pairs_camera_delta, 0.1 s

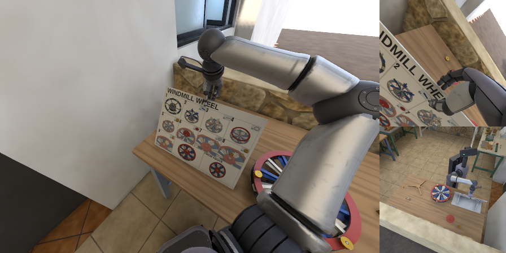R 69 -95 484, -14 83 54, 52 -40 76, 30, tips 12 18 104, 20 61 105, 5 62 105, -8 34 51. Base. Head -26 46. Camera 540, 0 -70 -72

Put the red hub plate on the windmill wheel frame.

position x=+1 y=-16 z=-13 grip=+4 thumb thumb_x=+1 thumb_y=-3 thumb_z=+0 index index_x=+0 index_y=+2 index_z=+0 middle middle_x=+0 middle_y=+2 middle_z=+0 ring ring_x=+0 ring_y=+0 ring_z=+3 | base forward=+0 left=+0 turn_left=+0.0 | head pan=+0.1 tilt=+0.0
